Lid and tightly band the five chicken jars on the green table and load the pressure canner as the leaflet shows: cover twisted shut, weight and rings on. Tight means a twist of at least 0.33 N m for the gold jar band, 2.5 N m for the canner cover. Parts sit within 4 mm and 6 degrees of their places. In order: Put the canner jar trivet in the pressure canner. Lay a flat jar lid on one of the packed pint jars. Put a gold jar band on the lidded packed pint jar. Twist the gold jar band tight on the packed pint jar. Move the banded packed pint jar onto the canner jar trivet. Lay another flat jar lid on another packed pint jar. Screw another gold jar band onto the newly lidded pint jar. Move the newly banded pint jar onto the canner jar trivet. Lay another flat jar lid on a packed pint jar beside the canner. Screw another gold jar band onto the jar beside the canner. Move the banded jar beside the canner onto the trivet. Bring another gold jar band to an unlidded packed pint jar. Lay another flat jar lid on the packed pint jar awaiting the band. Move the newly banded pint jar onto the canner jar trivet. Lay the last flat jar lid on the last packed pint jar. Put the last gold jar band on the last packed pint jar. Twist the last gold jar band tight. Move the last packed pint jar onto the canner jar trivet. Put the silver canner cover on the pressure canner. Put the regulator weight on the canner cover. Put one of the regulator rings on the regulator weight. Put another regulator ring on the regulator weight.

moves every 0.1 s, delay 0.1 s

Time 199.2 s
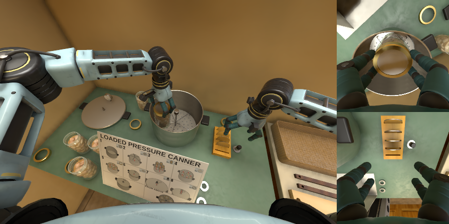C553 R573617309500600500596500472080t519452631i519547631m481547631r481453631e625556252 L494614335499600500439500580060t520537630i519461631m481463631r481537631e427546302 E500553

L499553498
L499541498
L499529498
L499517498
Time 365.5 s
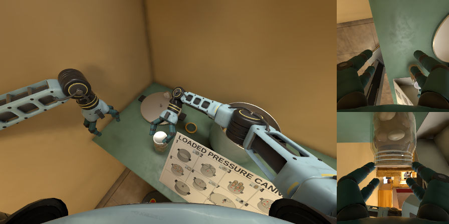C553 R490636314453550427584500446068t518459631i519543631m481536631r481463631e560584296 L434615319500600500566500576076t518547631i519454631m481454631r481546631e380558265 E500553

Rt500493500i500506500m500510500r500491500
Rt500496500i500502500
hold
R501498499501500499500i500499500
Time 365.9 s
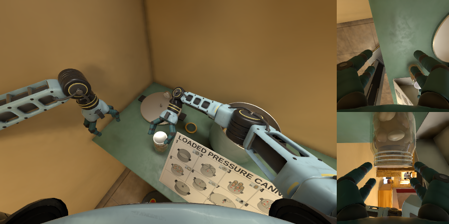C553 R490636314453550427584500446077t518454631i519547631m481545631r481455631e560584296 L434615319500600500566500576076t518547631i519454631m481454631r481546631e380558265 E500553

R500494498506500496500
R499490496513500492500
R498486494523500486500
R498484492530500481500
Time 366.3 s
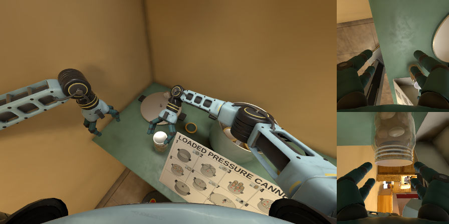C553 R490634313459563435584500446077t518454631i519547631m481546631r481454631e566580297 L434615319500600500566500576076t518547631i519454631m481454631r481546631e380558265 E500553

R497485491535500479500
R496486491536500478500
R496488491536500478500
R497489492535500478500
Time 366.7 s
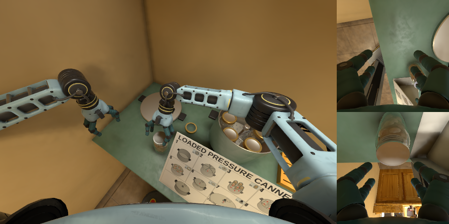C553 R489630311480593468584500446077t518454631i519547631m481546631r481454631e570567301 L434615319500600500566500576076t518547631i519454631m481454631r481546631e380558265 E500553

R498492494531500481500
R499494496524500485500
R500496497515500491500
hold
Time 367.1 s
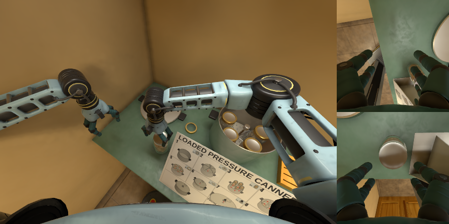C553 R488628311500600500584500446077t518454631i519547631m481546631r481454631e564558303 L434615319500600500566500576076t518547631i519454631m481454631r481546631e380558265 E500553

hold
hold
hold
hold
R500491499
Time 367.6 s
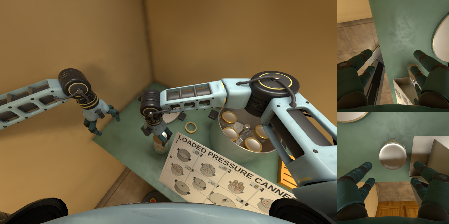C553 R488628311500600501584500446077t518454631i519547631m481546631r481454631e563557303 L434615319500600500566500576076t518547631i519454631m481454631r481546631e380558265 E500553

R501479499
R502460500
R504445501
R511437506499502500500
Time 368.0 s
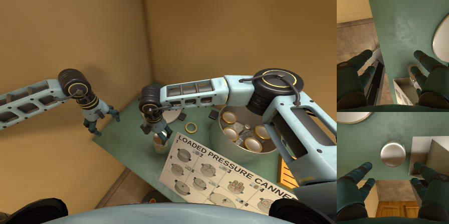C553 R489619311500600501584500446077t518454631i519547631m481546631r481454631e565552303 L434615319500600500566500576076t518547631i519454631m481454631r481546631e380558265 E500553

R521439513499504500500
R534454522499507500500
R544474529500509500500e534488493
R548504532500509499500e534501493
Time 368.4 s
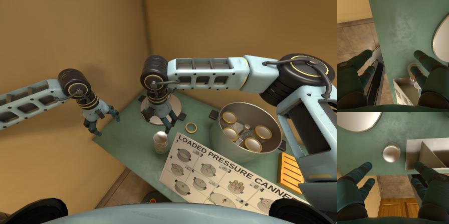C553 R498600318499600500580501440077t518454631i519547631m481546631r481454631e574545301 L434616319501600500566500576076t518547631i519454631m481454631r481546631e380558265 E500553

R547529531500509499500e531511493
R544549529500509499500
R541558527500509500500
R540563526500508500500
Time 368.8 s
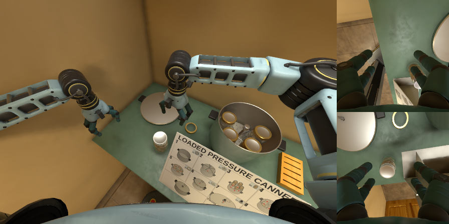C553 R511610327500600500574500433077t518454631i519547631m481546631r481454631e584550299 L434616319500600500566500576076t518547631i519454631m481454631r481546631e379558265 E500553

R540565526501508500500
R540565525501508499500
R540565525501508499500
R537563524501507500500
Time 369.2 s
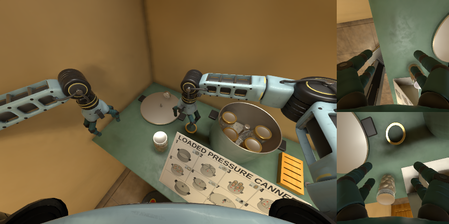C553 R527636337500600499566499425077t518454631i519547631m481546631r481454631e588560296 L434615319500600500566500576076t518547631i519454631m481454631r481546631e379558265 E500553

R533559521501506500500
R525548515502505500500
R516535509
R508519504
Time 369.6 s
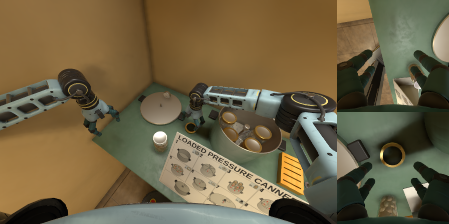C553 R536653344500600499561499421077t518454631i519547631m481546631r481454631e587569295 L434615319500600500566500576076t518547631i519454631m481454631r481546631e379558265 E500553

R503508501501501500500
hold
hold
hold
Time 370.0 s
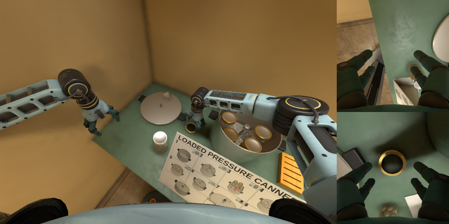C553 R537655344500600500561500420077t518454631i519547631m481546631r481454631e587570295 L434615319500600500566500576076t518547631i519454631m481454631r481546631e379558265 E500553

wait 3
R500499499
hold
hold
R500507499
R500516499
R500527499
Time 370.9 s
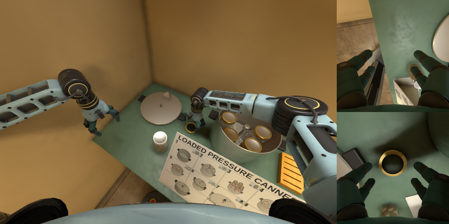C553 R536658344500600500561500421077t518454631i519547631m481546631r481454631e586571295 L434615319500600500566500576076t518547631i519454631m481454631r481546631e379558265 E500553

R500533499i500499500m500499500
R500529499t500504500i500492500m500493500r500507500
R501520499t500502500i500498500m500498500r500502500
R501510499t500506500i500491500m500491500r500509500
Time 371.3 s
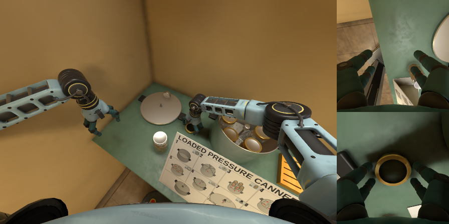C553 R536668344500600500561499420071t518456631i519543631m481542631r481457631e582576295 L434615319500600500566500576076t518547631i519454631m481454631r481546631e380558265 E500553

Rt501500500i500502500m500502500r500499500
Rt500499500i500502500r500498500
Rt500504500i500493500m500494500r500506500
Rt500515498i500476497m500476497r500523497
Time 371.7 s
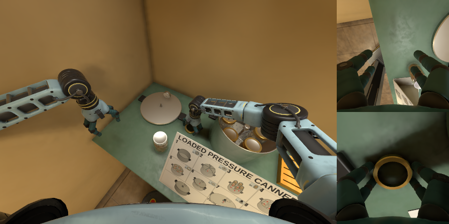C553 R536669344500600500561500420069t519457631i519542631m481542631r481458631e582577295 L434615319500600500566500576076t518547631i519454631m481454631r481546631e379558265 E500553

Rt500525496i500463491m500462491r500537491
Rt500526494i500460488m500461488r500540488
Rt500525495
Rt499523496i500463490m500464490r500537490
Rt499521497i500465491m500466491r500534491
Rt499520497i500467492m500467492r500533492
Rt499519497i500468492m500468492r500532492
Rm500469492r500531492
Ri500469493r500530493
R500495499t499518497m500470493
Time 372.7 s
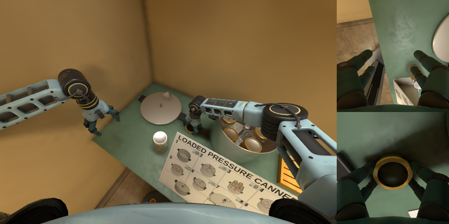C553 R536669344500600500561500420061t519461631i519538631m481538631r481462631e582577295 L434615319500600500566500576076t518547631i519454631m481454631r481546631e379558265 E500553

R500487499i500470493
R499474498500498500500
R497459496500494500500
R491452492500486500500e512472503
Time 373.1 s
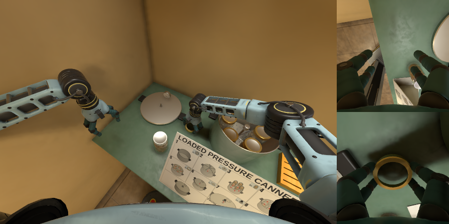C553 R536661344500600500562500422061t519461631i519538631m481538631r481462631e585573295 L434615319500600500566500576076t518547631i519454631m481454631r481546631e379558265 E500553

R483452487500475500500
R475459482499464500500
R469465478499455500500
R466469476499450500500
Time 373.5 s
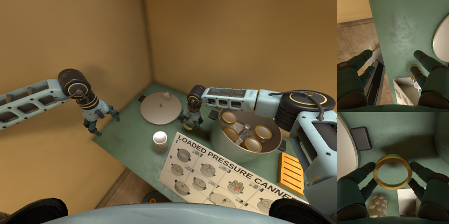C553 R527645338500600501590500457061t519461631i519538631m481538631r481462631e587564296 L434615319500600500566500576076t518547631i519454631m481454631r481546631e379558265 E500553

R464471475499447500500
R464472474499447500500
R464473474499447500500
R464475474500448500500
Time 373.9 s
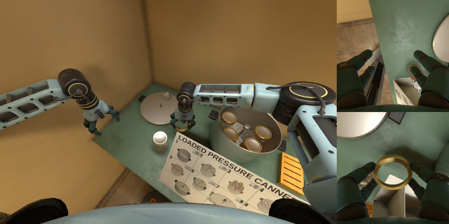C553 R516637331500600500599500511061t519461631i519538631m481538631r481462631e582560299 L434615319500600500566500576076t518547631i519454631m481454631r481546631e380558265 E500553

R464478475500448500500
R464482475499448500500
R464487475499447500500
R465491475499449500500
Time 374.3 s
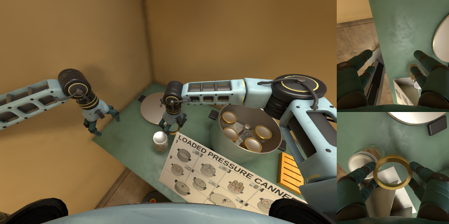C553 R501630321500600500568500573061t519461631i519538631m481538631r481462631e574557301 L434615319500600500566500576076t518547631i519454631m481454631r481546631e380558265 E500553

R467493476500451500500
R472495479500458501500
R479496484500468501500
R488498490500480501500
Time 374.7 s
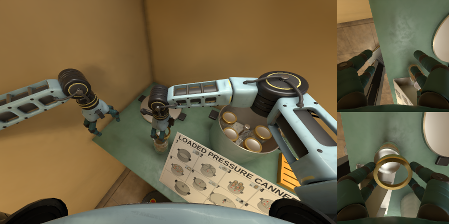C553 R492628316500600500530500595061t519461631i519538631m481538631r481462631e566557303 L434615319500600500566500576076t518547631i519454631m481454631r481546631e380558265 E500553

R495499495
R499499498
hold
hold
R501504499
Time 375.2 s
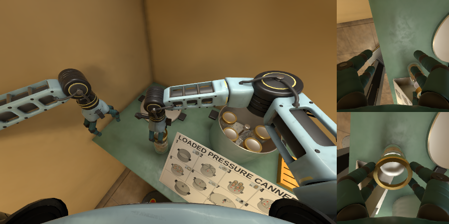C553 R491628314500600500522500598061t519461631i519538631m481538631r481462631e565557303 L434615319500600500566500576076t518547631i519454631m481454631r481546631e380558265 E500553

R502510499
R502517499
R502522499
R502522499
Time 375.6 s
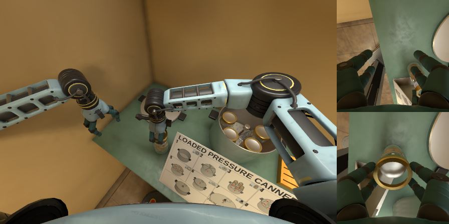C553 R491632315500600500522500598061t519461631i519538631m481538631r481462631e564559303 L434615319500600500566500576076t518547631i519454631m481454631r481546631e380558265 E500553

R501518498
R501512499
R501508499
R501504499
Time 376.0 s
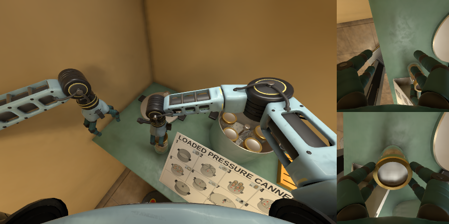C553 R491638314500600500522500598061t519461631i519538631m481538631r481462631e564562302 L434615319500600500566500576076t518547631i519454631m481454631r481546631e380558265 E500553

hold
hold
R501502499499511500500
R501503499499524500500
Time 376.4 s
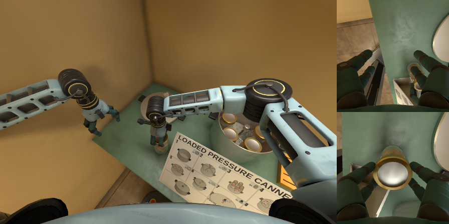C553 R491639315500600500528500596061t519461631i519538631m481538631r481462631e564562303 L434615319500600500566500576076t518547631i519454631m481454631r481546631e380558265 E500553

R501503498500542500500e498501500
R501503498500556500500
R501503498500565501500
R501503498500568501500t499518498i501470493m501470493r501530493
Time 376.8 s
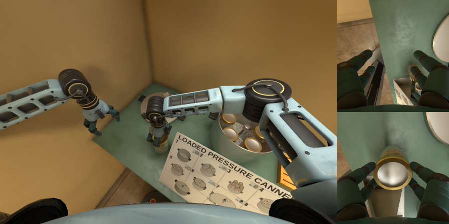C553 R491639315500600500574499567061t519461630i519538631m481538631r481462631e563562303 L434616319500600500566500576076t518547631i519454631m481454631r481546631e380558265 E500553

R501503498500569501500i501470493m501470493r501530493
R501504497500569500500i501470493m501470493r501530493
R501504497500570500500i501469493m501470493r501530493
R501503497500570500500i501469492m501469492r501531493
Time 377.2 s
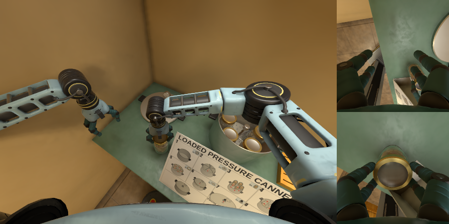C553 R491639314500600500600500492061t519461631i519538631m481538631r481462631e564564302 L434616319500600500566500576076t518547631i519454631m481454631r481546631e380558265 E500553

R501503497500569501500i501469492m501469492r501531493
R500503497500569501500t499519497i501469492m501469492r501531492
R500503498500569500500i501469493m501469493r501531493
R500504498500568500500i501469492m501469492r501532492
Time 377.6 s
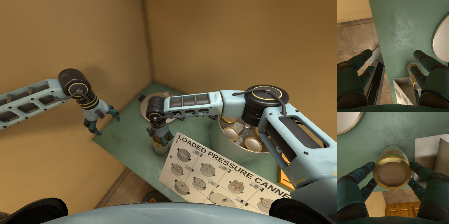C553 R491639314500600500553500415061t519461631i519538631m481537631r481462631e564567302 L434615319500600500566500576076t518547631i519454631m481454631r481546631e380558265 E500553

R500503498500558500500i501469492m501469492r501532492
R500502498500545500500t500515499i501476496m501476496r501524496
R500502498500527500500t500505499i500492499m500492499r500508499
Rt500499500i500501500m500501500r500499500
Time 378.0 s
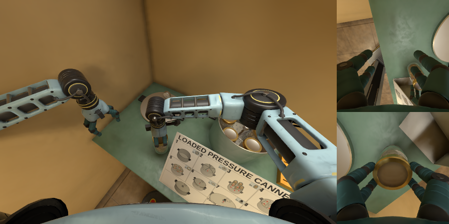C553 R491639314500600500507500400063t519460631i519538631m481538631r481460631e564569301 L434615319500600500566500576076t518547631i519454631m481454631r481546631e380558265 E500553

Rt500497500i500503500m500503500r500497500
Rt500496500i500505500m500505500r500496500
R501501499500501500500t499495500i500507500m500508500r500495500
Rt499495500m500506500r500495500
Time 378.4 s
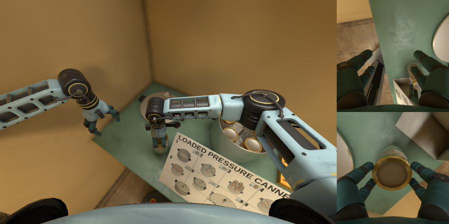C553 R491640314500600500505500400074t519455631i519544631m481544631r481456631e565570301 L434615319500600500566500576076t518547631i519454631m481454631r481546631e380558265 E500553

Rt500498500i500503500r500498500
Rt500501500m500501500
hold
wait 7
R502498499500488500500
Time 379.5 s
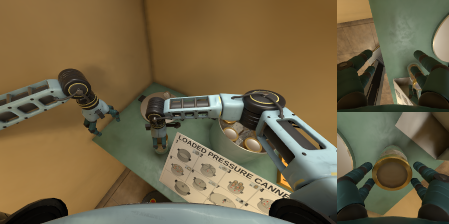C553 R491640314500600500504500400076t519454631i519546631m481546631r481454631e565570301 L434615319500600500566500576076t518547631i519454631m481454631r481546631e380558265 E500553

R503497499500475500500
R502497499500458500500
R502499499500445501500
R501500499500436501500
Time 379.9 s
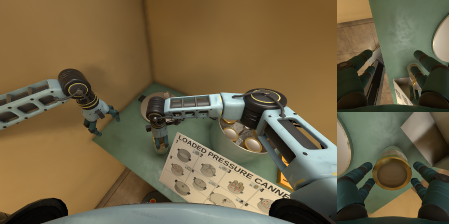C553 R491639314500600500545500411075t519454631i519546631m481546631r481454631e565568301 L434615319500600500566500576076t518547631i519454631m481454631r481546631e380558265 E500553

R501499499500432500500
R501499499500431500500
R501499499500431500500
R501500499500432500500
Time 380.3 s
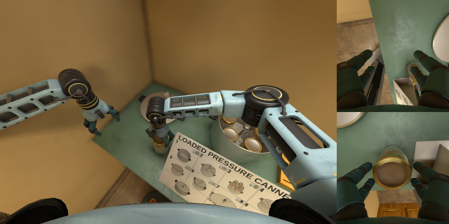C553 R491639314500600500596500472075t519454631i519546631m481546631r481454631e565566302 L434616319500600500566500576076t518547631i519454631m481454631r481546631e380558265 E500553

R501499499500432501500
R501500499500432501500
R501499499500431501500
R501499499500431500500
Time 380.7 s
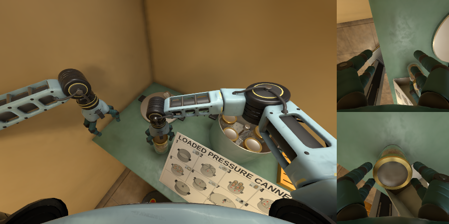C553 R491639314500600500586500551075t519454631i519546631m481546631r481454631e564564302 L434615319500600500566500576076t518547631i519454631m481454631r481546631e380558265 E500553

R501499499500433500500t500502500i500498500m500498500r500502500
R501500499500443500500
R501500499500456500500t500507500i500493500m500494500r500506500
R501499500500474500500i500489500m500489500r500511500
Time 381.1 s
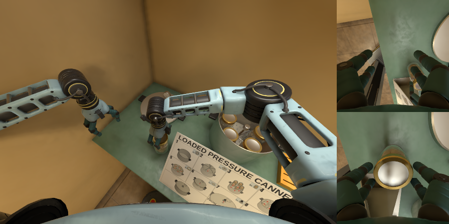C553 R491639314500600500537500593072t519456631i519544631m481544631r481456631e564562302 L434616319500600500566500576076t518547631i519454631m481454631r481546631e380558265 E500553

R501499500500488500500t500506500i500494500m500495500r500505500
Rt500500501i500501500m500501500r500505500
Rt500506500i500492500m500492500r500508500
Rt500516498i500476496m500476496r500523496
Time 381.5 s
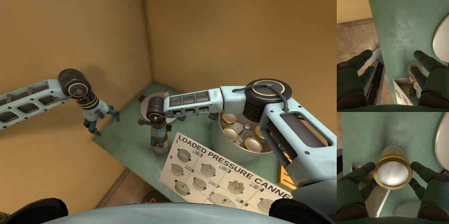C553 R491639314500600500522500598066t519460631i519541631m481541631r481462631e564562302 L434615319500600500566500576076t518547631i519454631m481454631r481546631e380558265 E500553

Rt500525495i500461490m500462490r500536490
Rt500527494i500459488m500459488r500539488
R501500499500502500500
R501501499500511500500
R501503499500524500500
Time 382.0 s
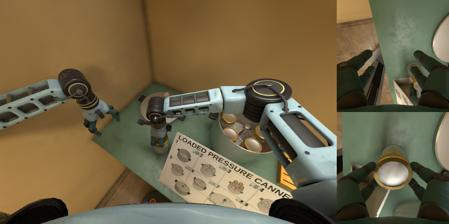C553 R491639314501600500523500597061t519462631i519539631m481538631r481464631e564562302 L434615319500600500566500576076t518547631i519454631m481454631r481546631e380558265 E500553

R501503499500541501500
R501503499500556501500
R501503499500565500500e501505499
R501503499500568500500
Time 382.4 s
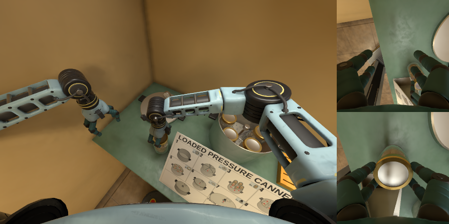C553 R491640314500600500574500567061t519462631i519539631m481538631r481464631e564564303 L434616319500600500566500576076t518547631i519454631m481454631r481546631e380558265 E500553

R501503499500569500500
R502503499500569500500
R502503499500569500500
R502503499500569500500
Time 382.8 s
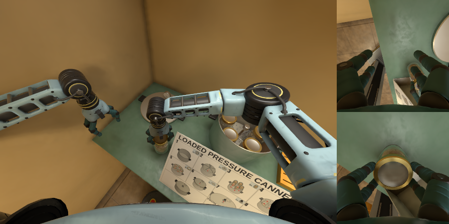C553 R491640314500600500600500492061t519462631i519539631m481538631r481464631e565566302 L434616319500600500566500576076t518547631i519454631m481454631r481546631e380558265 E500553

R502503499500570500500
R502503499500570499500
R502503498500569499500
R502503498500567500500
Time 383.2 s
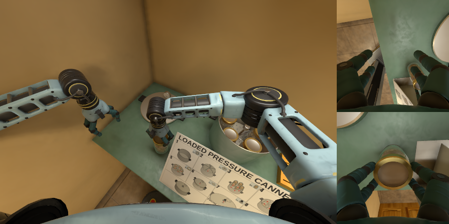C553 R491640314500600500569500428061t519462631i519539631m481538631r481464631e565568301 L434616319500600500566500576076t518547631i519454631m481454631r481546631e380558265 E500553

R502503498500558500500
R502502498500545500500t499520497i500469494m500469493r500529493
R502502498500528499500t500507499i500489499m500489499r500510499
Rt500499500i500501500m500501500r500499500
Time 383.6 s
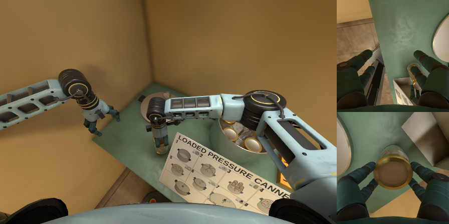C553 R491640314500600500512500401061t519462631i519539631m481538631r481463631e565570301 L434616319500600500566500576076t518547631i519454631m481454631r481546631e380558265 E500553

Rt500497500i500503500m500503500r500497500
Rt500496500i500505500m500505500r500496500
Rt500494500i500507500m500507500r500492500
Rt499494500i500504500m500505500r500492500
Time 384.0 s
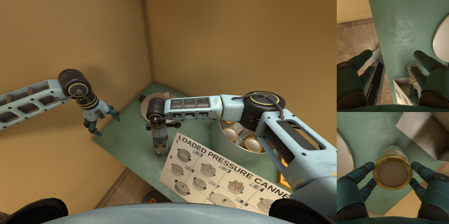C553 R491641314500600500504500400072t519456630i519544631m481543631r481458631e565571300 L434616319500600500566500576076t518547631i519454631m481454631r481546631e380558265 E500553

Rt499497500r500496500
Rt500500501
Rr500501500
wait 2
R502498499500489500500
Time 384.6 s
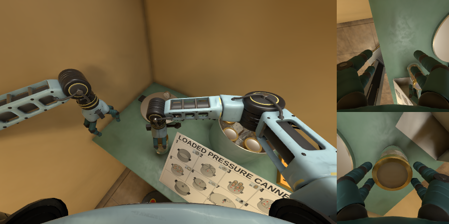C553 R491641314500600500505500400076t519454631i519546631m481546631r481454631e565571301 L434616319500600500566500576076t518547631i519454631m481454631r481546631e380558265 E500553

R503497499500475500500
R503497499500458501500
R502498499500444501500
R501499499500436500500
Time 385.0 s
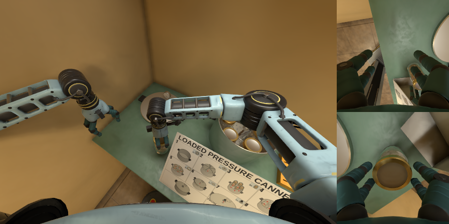C553 R492640314500600500545500411076t519454631i519546631m481546631r481454631e566569301 L434616319500600500566500576076t518547631i519454631m481454631r481546631e380558265 E500553

R501500499500432500500
R501500499500432500500
R501499499500432500500
R501499499500432500500
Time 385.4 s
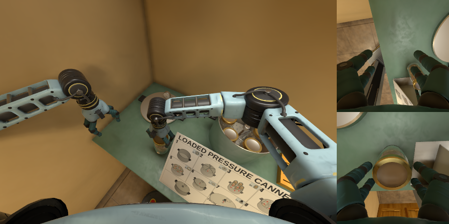C553 R492640314500600500592500462076t519454631i519546631m481546631r481454631e565567302 L434616319500600500566500576076t518547631i519454631m481454631r481546631e380558265 E500553

R501499499500431500500
R501499499500431500500
R501500499500431501500
R501500499500432501500
